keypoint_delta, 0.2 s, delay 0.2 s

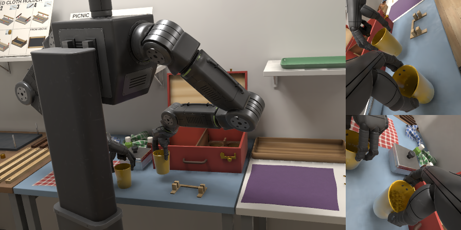R -90 563 1336, 0 100 0, -53 0 85, 55, tips 13 8 104, 20 76 106, 5 76 105, -8 34 48, -18 34 44. L -241 595 1309, 0 100 0, -98 0 -18, 56, tips 13 -7 104, 20 -76 105, 5 -75 105, -8 -35 48, -18 -34 43. Base. Camera 1468, -2 29 96, 100 8 0

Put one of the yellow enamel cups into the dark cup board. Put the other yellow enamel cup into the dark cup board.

R518416510490500512509500488t501516499i499492500m500492499r499501499l500501499 L500500500515499503485500497t501485498i499508500m500507499r499499499l500499499 B500500500
